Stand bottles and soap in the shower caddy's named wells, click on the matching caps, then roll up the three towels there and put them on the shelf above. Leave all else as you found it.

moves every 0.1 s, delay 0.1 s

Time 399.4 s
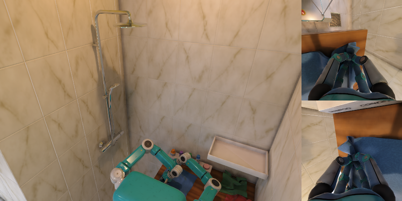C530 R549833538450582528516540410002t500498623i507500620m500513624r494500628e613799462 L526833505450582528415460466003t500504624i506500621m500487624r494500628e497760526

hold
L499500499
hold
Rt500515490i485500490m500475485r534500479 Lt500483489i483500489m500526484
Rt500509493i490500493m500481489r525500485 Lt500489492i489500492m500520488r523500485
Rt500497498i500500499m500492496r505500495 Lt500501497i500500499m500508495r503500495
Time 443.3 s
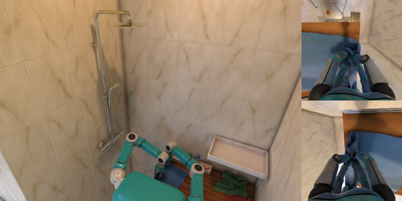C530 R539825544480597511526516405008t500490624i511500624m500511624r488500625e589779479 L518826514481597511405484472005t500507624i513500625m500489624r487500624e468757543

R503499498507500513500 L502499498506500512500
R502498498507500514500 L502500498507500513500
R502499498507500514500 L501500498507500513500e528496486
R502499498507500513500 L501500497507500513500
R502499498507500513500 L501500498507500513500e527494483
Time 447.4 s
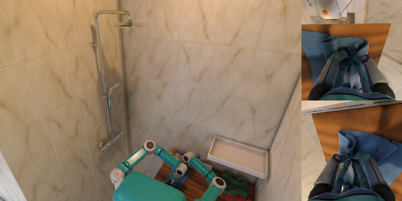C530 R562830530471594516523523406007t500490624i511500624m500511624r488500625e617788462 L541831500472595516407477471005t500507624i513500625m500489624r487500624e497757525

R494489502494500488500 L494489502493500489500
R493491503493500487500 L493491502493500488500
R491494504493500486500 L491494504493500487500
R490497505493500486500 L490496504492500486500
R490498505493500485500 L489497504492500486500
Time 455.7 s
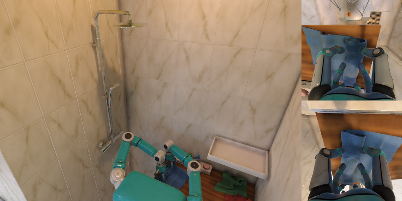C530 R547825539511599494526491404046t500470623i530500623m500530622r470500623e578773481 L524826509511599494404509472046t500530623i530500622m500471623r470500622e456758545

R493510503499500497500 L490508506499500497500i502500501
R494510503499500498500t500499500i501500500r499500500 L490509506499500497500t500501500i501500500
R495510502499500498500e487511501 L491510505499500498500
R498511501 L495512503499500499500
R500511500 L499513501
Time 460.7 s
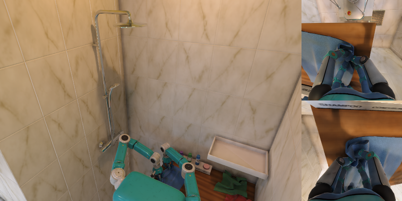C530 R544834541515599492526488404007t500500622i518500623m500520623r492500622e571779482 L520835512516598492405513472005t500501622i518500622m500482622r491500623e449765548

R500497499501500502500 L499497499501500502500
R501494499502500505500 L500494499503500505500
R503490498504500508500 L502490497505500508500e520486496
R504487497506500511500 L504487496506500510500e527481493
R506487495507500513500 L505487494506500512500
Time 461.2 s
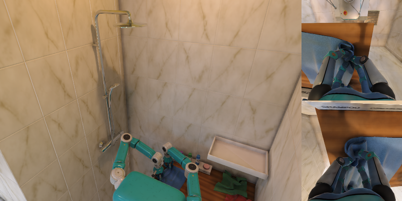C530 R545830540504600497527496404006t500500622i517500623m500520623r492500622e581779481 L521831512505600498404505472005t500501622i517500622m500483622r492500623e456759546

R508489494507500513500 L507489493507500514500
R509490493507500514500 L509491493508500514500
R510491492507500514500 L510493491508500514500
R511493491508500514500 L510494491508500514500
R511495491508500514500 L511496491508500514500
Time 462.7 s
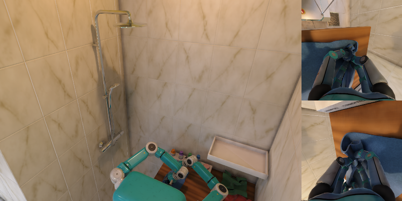C530 R558830530446579530514543411005t500500622i517500622m500519623r492500622e622801453 L534831502446579530417457465004t500502622i516500621m500484621r492500623e504760518

hold
hold
hold
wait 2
R501499499501500501500 L500499499
R503500498502500503500 L501500498
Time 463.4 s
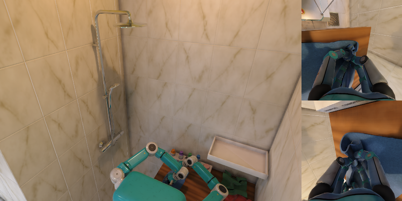C530 R558830530446578530513544411005t500500622i516500622m500519623r492500622e622801453 L534831502447579530417457465004t500502622i516500621m500484621r492500623e504760518

R505500496503500505500
R506500495503500505500 L502501497
R505500496503500505500 Le502507500
R504500497502500504500 L501500498
R502500499
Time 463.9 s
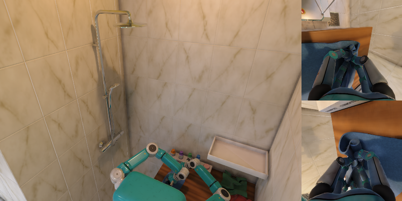C530 R560831529439572534510549413005t500500622i516500622m500519623r492500622e625806448 L535831501446579530417457465004t500502622i516500621m500484621r492500623e505762518

hold
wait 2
Rt500506495i486500493m500486493r513500492 L500499498t500494496i490500496m500511495r514500491
R501498499t500493499i496500497m500494497r501500497 Lt500506500i498500499m500503499r502500497
R502498498500500499500t500481501i506500500m500504499r487500500 L501499498499500499500t500515501i507500502m500493501r487500500
R502498498t500478502i510500501m500507500r482500501 L501498498t500524502i510500502m500490502r483500500
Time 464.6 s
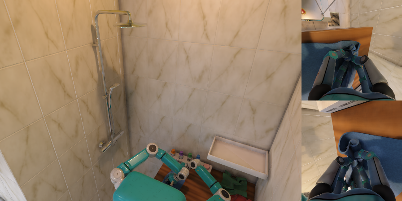C530 R561831528439572534509549413013t500494621i518500622m500520623r489500621e625805447 L535831501447579530417457466011t500506621i518500622m500482622r489500622e505762518

R501498498499499499500t500476502i510500502m500508501r483500502 L501498498t500524502i510500502m500490502r482500501
R501498498499499499500t500488501i507500501m500506501r490500501 L501498498500500499500t500515500i506500501m500494501r489500501
R502498498500500498500t500495500i502500500m500502500r496500500 L502498498t500504500i502500500r496500500
R502498498 L502498498499500499500t500499500
R501498498t500501500 L501498498499500499500t500499500i498500500m500502500r502500500
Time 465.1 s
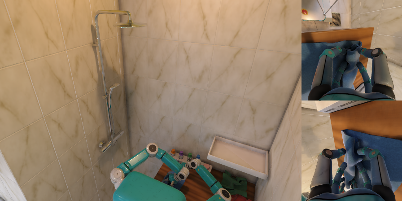C530 R562830528441574533511548413041t500473623i527500623m500527623r473500623e626804447 L536831500448580529416458466042t500528623i527500623m500473623r473500623e505762518

R500498498499500500500 Lt500496499i492500498m500508498r507500498
Lt500493497i488500496m500513495r512500496
Lt500494498i491500497m500509497r509500497
Lt500498499i497500499m500503499r503500499
Lt500501501i501500501m500499501r499500501
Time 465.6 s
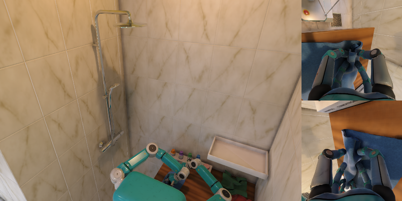C530 R562830527441574533511547413039t500473623i527500623m500527623r473500623e626804447 L536831500449581528416458466027t500523622i518500621m500482621r482500621e505762518

Li503500502m500498502r498500502
Lm500497502r497500502
Lt500501501i502500501
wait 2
R501496499499500497500t500493500i507500500m500507500r493500500 L501496498499500497500i502500500m500499500r499500500e499494500
R503492498497500494500t500490500i510500500m500510500r490500500 L503492497498500495500t500504500i507500501m500494501r494500501e496488501
R504487497496500491500 L505487497496500493500t500510500i513500501m500487501r487500501e493480501
R504485497494500488500i505500500r495500500 L506484497495500490500t500512501i515500501m500485501r485500501
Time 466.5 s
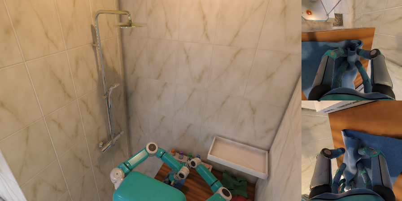C530 R563828527445578530513544411053t500466623i533500623m500533623r467500623e626799449 L537829499452584527414462467035t500526623i523500623m500477623r477500623e504757518

R502486499493500487500 L503485497494500489500t500508500r489500500
R499489501493500487500 L500489499494500489500t500504500
R498492502493500487500 L498492501494500489500
R497494502493500486500 L497494501494500488500
R495495503493500486500 L496495502494500488500e477504521
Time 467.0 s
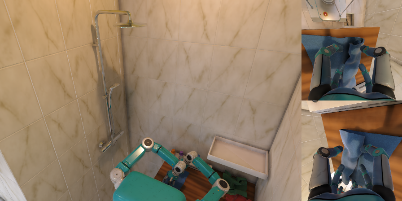C530 R565823527465592519522528406059t500464623i536500623m500536623r464500623e621787459 L539824499471594517407476471059t500536623i536500623m500464624r464500623e494752526

R495496503493500487500 L496495502493500489500e476504520
R495496503493500487500 L496496502493500489500e476503518
R495496503493500487500 L495496502494500488500
R495496504493500487500 L494496502494500488500
R495497504493500487500 L495496503494500489500
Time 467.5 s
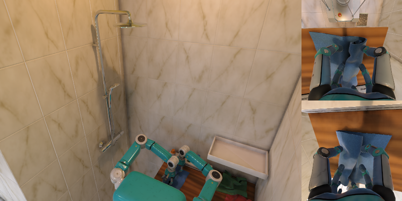C530 R563821529489599506526509404059t500464623i536500623m500536623r464500623e609778469 L537822500492600505404494473059t500536623i536500623m500464624r464500623e481754536

R495496504493499487500 L496496503494500489500
R495496503494499487500 L495496502494500489500
R495497502495500490500 L496496501495500491500
R497497501497500493500 L497497500497500494500
R499498500499500496500 L499498500498500497500
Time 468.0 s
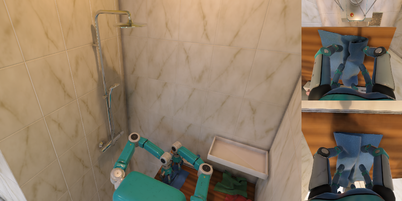C530 R561820531509599494527492404059t500464623i536500623m500536623r464500623e597773476 L536821501511599494404509472059t500536623i536500623m500464624r464500623e469757542

hold
hold
hold
R501499499501500503500 L503500498501500501500
R503500498503500506500 L507502496502500502500
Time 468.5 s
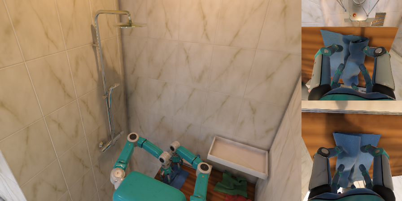C530 R561820531510599494527491404059t500464623i536500623m500536623r464500623e597773475 L536821501512599493404510472059t500536623i536500623m500464624r464500623e469757542

R506501497505500509500 L513503494502500503500
R507502496506500512500 L516504493502500504500
R507503496507500514500 L517505493502500504500
R508503496507500514500 L518506493502500504500
R507502496507500514500 L518505492502500504500
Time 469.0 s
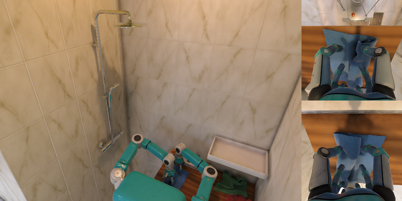C530 R564822530492600504527507404059t500464623i536500623m500536623r464500623e611779468 L543824498506600496404505473059t500536623i536500623m500464624r464500623e481758537

R507502497508500514500 L517506492503500504500
R507503497508500513500e521522481 L514509494502500503500
R506505497507500513500 L511513496501500502500
R504512498505500510500 L506517497
R503517498503500507500 L503518497
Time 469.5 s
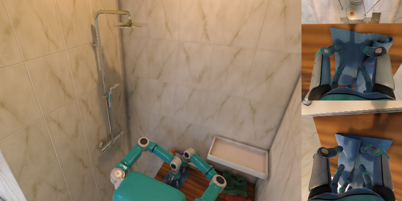C530 R567825529468593518523526406059t500464623i536500623m500536623r464500623e621789458 L551830495500600500404500473059t500536623i536500623m500464624r464500623e491762532

R500515498502500504500 L501514498
R500511499502500503500 L500509499
L500504499
R500501499
hold
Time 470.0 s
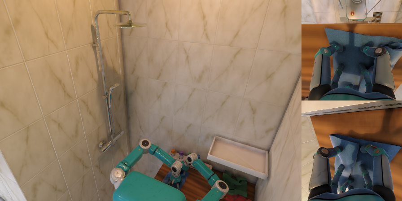C530 R567832528462590521522530407059t500464623i536500623m500536623r464500623e622794455 L552835495500600500404500473059t500536623i536500623m500464624r464500623e492765532

Lm500499499
hold
R498498501
R496498502 Lm500499500
R493498503
R491499504
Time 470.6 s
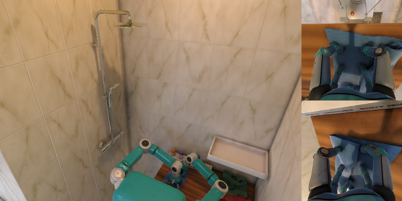C530 R566832529463590521522530407059t500464623i536500623m500536623r464500623e621794457 L552836495500600500404500473059t500536623i536500623m500464623r464500623e492765532

R490499505
R491498505 Lm500499501
R491498505
R490498504
R490499504
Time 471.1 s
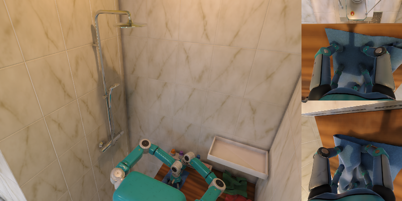C530 R561832532463590521522530407059t500464623i536500623m500537623r464500623e618794460 L552835495500600500404500473060t500536623i536500623m500463623r464500623e492765532

R491499505
R493498504
R495498502
hold
R499499500
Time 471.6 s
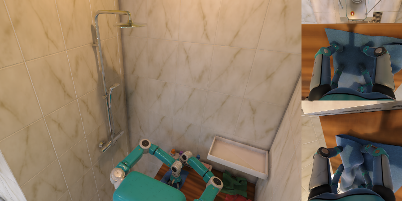C530 R558832534463590521522530407059t500464623i536500623m500536623r464500623e615793463 L552835495500600500404500473059t500536623i536500623m500464623r464500623e492765532

hold
hold
R501494498498500497500t500501500 L499495500m500501500
R501488497497500494500t500505499i493500499m500493499r507500499 L498489500t500495499i493500499m500507499r507500499
R500482498495500491500t500510498i486500497m500487497r514500497 L496481501t500490498i486500497m500514497r514500497
R499480498493501488500t500513496i482500495m500482495r518500495 L492476502t500487497i482500495m500518495r518500495e490483503
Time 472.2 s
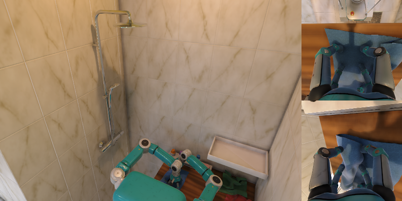C530 R558828534470594517524524406049t500468622i531500622m500531622r469500622e613788465 L551832495500600500404500473049t500532622i531500622m500469622r469500622e491762532

R497484499493500486500t500497501i504500501m500503501r496500501 L485480506499500498500t500503501i504500501m500496501r496500501
R495491501493500485500m500509503 L479487509498500496500t500507502
R494494503493500486500i511500503r489500503 L476491511498500495500r489500503
R492496503492500486500 L475493511498500495500
R492497502492500486500 L475494510497500495500
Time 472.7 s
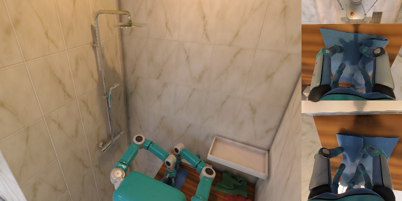C530 R556823534497600501527501404054t500466623i534500623m500534623r466500623e600778474 L539825501508600496404507473055t500534623i534500623m500466623r466500623e477758539

R492497503493500486500 L476494510497500496500
R494497502495500489500 L481495508498500497500
R496497501497500493500 L487496505499500498500
R498498500498500496500 L493497503
hold
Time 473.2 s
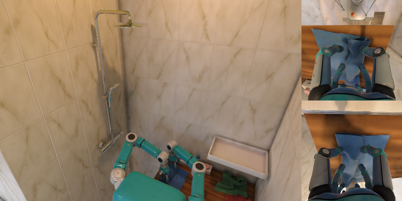C530 R554822535512599493526490404055t500466623i534500623m500534623r466500623e587773479 L532823504512599493404510472055t500534623i534500623m500466623r466500623e464758544

R499498499
hold
Rt500497500i503500500m500503500r497500500
R498501500 L498500500500500499500
R497503501500500499500 L496502501499500498500
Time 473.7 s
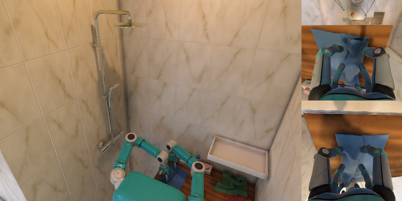C530 R554822535512599493526490404059t500464623i536500623m500536623r464500623e587773479 L532823504513599493404510472055t500534623i534500623m500466623r466500623e464758544

R495506503499500497500 L492505503498500497500
R493507504498500496500 L490507504498500496500
R492508505498500496500 L489508505498500495500
R493509505499500497500 L489508504498500495500
R494510503499499497500 L491508503498500496500
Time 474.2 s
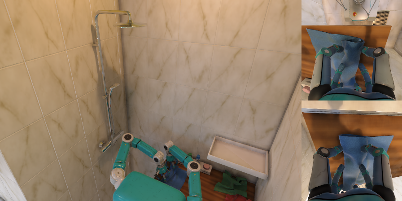C530 R551827538517598490526486404060t500463623i537500623m500537623r463500623e578775481 L527828507520597489405516472055t500534623i534500623m500466623r466500623e454763547

R496510501 L493509502498500497500
R498510500500500499500 L496511500e493505502
R500511499 L500512499500500499500
R501509499 L502509498
R501505499 L501506499
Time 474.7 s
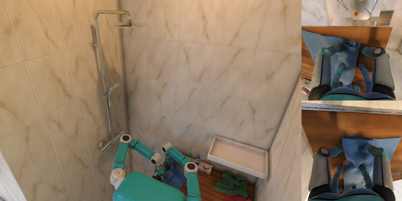C530 R550833538519598489526484405060t500463623i537500623m500537623r463500623e576778482 L526834507523597488406519471055t500534623i534500623m500466623r466500623e452766548

R500502499500500500500 L500503499
hold
hold
hold
R499498500t500505500i495500500m500495500r505500500 L500499500t500495500i495500500m500505500r505500500
hold
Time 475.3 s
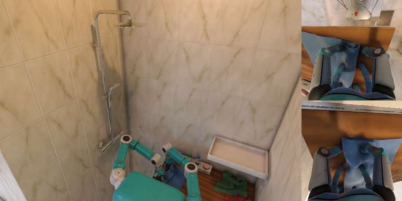C530 R550834538519597489526484405056t500465623i535500623m500535623r465500623e576779482 L526835507523597488406519471051t500532623i533500623m500467623r468500623e452767548

R498499500t500506500i495500500m500495500r505500500 L499499500t500495500i495500500m500505500r505500500
Rt500506500i495500500m500495500r505500500 Lt500495500i495500500m500506500r505500500
R498499500t500506500i495500500m500495500r505500500 Lt500495500i495500500m500506500r505500500
Rt500506500i495500500m500495500r505500500 L499499500t500495500i495500500m500506500r505500500
R499498500t500506500i495500500m500494500r505500500 Lt500495500i494500500m500507499r505500500
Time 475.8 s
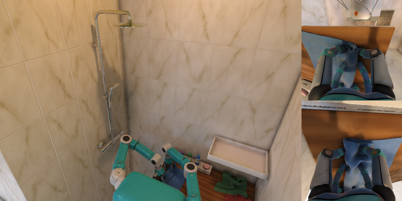C530 R550834539519598489526484405045t500473623i530500623m500532624r472500623e575779482 L526834507523596488406519471041t500525623i527500623m500471624r474500623e451767548

R498498500t500506500i495500500m500494500r505500500 L498499500t500495500i494500500m500508499r505500500
R498499500t500506500i494500500m500493499r505500500 Lt500495500i494500500r505500500
Rt500506500i494500500m500493499r505500500 Lt500495500i493500499m500507499r506500500
R499499501t500506500i494500500m500492499r505500500 L499499499t500495500i493500499m500508499r506500500
R498499501t500506500i494500500r505500500 L498499500t500494500i493500500r506500500
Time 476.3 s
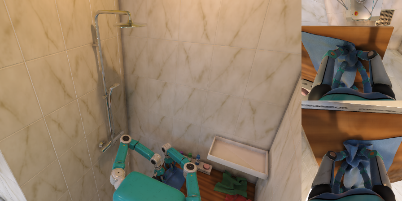C530 R549833539519598489526484405032t500482624i523500624m500528624r478500623e574779482 L525834508523596488406519471030t500518624i520500624m500475624r480500624e451767548

Rt500506499i493500499m500492499r505500500 Lt500494500i494500500m500503499r507500500
Rt500506499i493500499m500497499r506500500 Lt500493499i493500499r507500499
R499500500t500506500i492500499r506500500 Lt500492499i492500499r508500499
R498500500t500506499r507500499 L499500500t500495499i492500499r508500499
R498500500t500503499i492500499r507500499 Lt500497499i492500499r509500499
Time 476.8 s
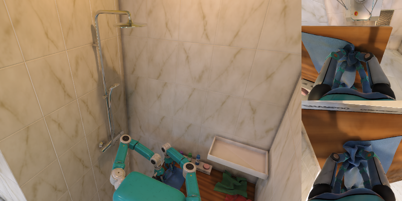C530 R548833539519597489526484405027t500487625i519500625m500528624r484500624e573779482 L525834508523596488406519471026t500514625i516500625m500474624r485500625e451767548

R498500500t500502499i496500499r508500499 L498499500t500496498i495500498r506500498
Ri496500498r508500499 Lt500490495i488500494m500511496r511500494
R499500501 Lt500486493i482500490m500517493r517500490
R499500501t500508496i488500495m500490497r510500495 L499500500t500483492i478500488m500521491r521500488
R499500500t500512494i481500492m500484494r516500491 Lt500484492r519500488
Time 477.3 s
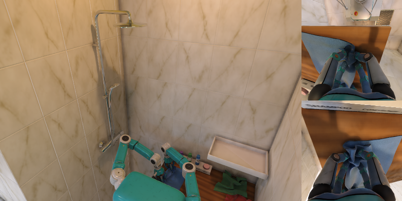C530 R548833539519598489526484405027t500487625i518500625m500528624r486500625e572778482 L525834508523596488406519471020t500512624i513500624m500479623r489500624e450767548

R499500500t500515491i477500488m500479491r520500487 Li480500489
Rt500514492i479500489r519500488
Rm500486494 Lm500515493
Rm500490496
hold
Rm500491496
Le499509501
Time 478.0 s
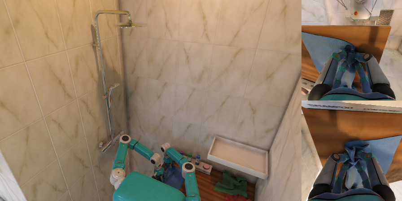C530 R547833539519598489526484405014t500489623i515500624m500517620r489500624e571778482 L525834508523596488406519471018t500512624i513500624m500480622r489500624e450767548

Le498517502
Le497519502
R501499500501500502500 L499499499501500502500
R502497499503500505500 L499497498502500505500
R504494498505500509500 L501495497504500508500r518500489
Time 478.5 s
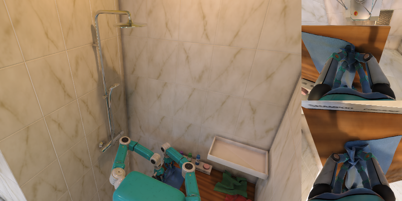C530 R547833539517598490526486405014t500489623i514500624m500516620r489500624e574778482 L525834508522597489406518471018t500512624i513500624m500480622r489500624e451771548

R505490497506500512500 L502493497506500511500
R506488496507500514500 L503492496507500513500
R507488496508501514500i482500490 L503491495507500513500
R508489495508501514500 L505491494507500513500
R510490493508500515500 L506492493507500513500
